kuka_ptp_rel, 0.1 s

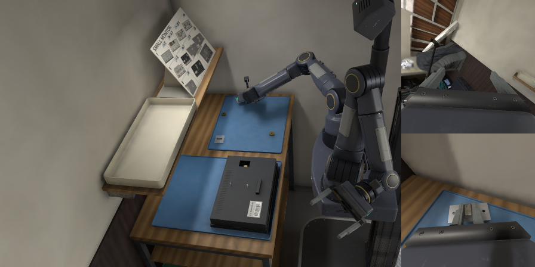R joints 60 73 58 83 34 -74 106, 572 -561 57, 35 -74 -57, -90 -43 0, 17. L joints 78 -31 -49 149 86 74 56, 116 466 372, 73 68 -7, 66 -67 35, 110. Torso joints 576. Base. Camera 140 1203 1370, 30 -70 -65, -95 -25 -17

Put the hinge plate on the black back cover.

R: PTP_REL {A1 0.67, A2 -0.62, A3 -0.15, A4 2.39, A5 -0.60, A6 0.89, A7 -0.15}
R: GRIP(0.5)
L: PTP_REL {A1 -0.03, A2 0.04, A3 -0.06, A4 -0.02, A5 -0.01, A6 0.04, A7 -0.02}
